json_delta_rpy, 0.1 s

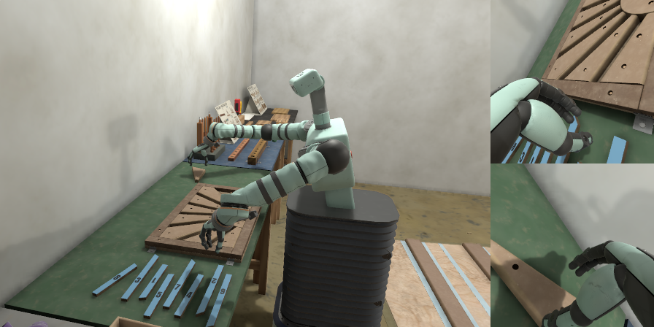R 690 -185 57, 0 0 -100, 97 25 0, 64, tips 12 1 104, 18 78 105, 3 78 105. L 387 553 66, 1 0 -100, -85 53 0, 24, tips 13 -22 104, 18 -58 105, 3 -58 105. Base. Camera 130 1413 638, 18 -93 -32, -98 -20 4

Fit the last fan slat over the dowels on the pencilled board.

{"right": {"grip": 0.79}, "left": {"position": {"x": -9.9, "y": 23.6, "z": 0.4}, "rotation": {"roll": -0.2, "pitch": -0.1, "yaw": 5.1}, "grip": 0.30}}
